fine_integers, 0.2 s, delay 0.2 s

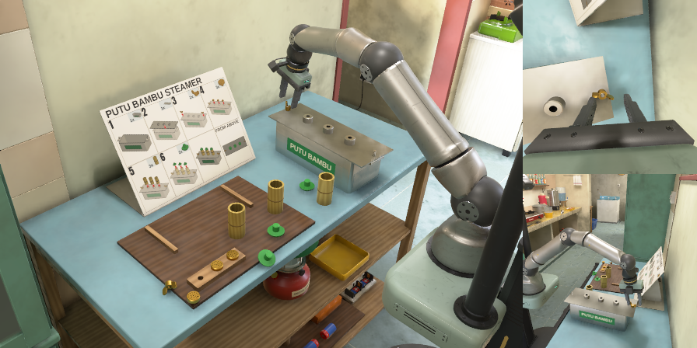R 731 -133 152, 23 -4 -97, 96 -14 23, 50. Camera -256 1012 896, 57 -59 -57, -71 -70 2
73120,-13315,15178,22356,19265,2195,5003

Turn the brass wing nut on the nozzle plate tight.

75028,-10038,15165,21308,20339,2061,5026
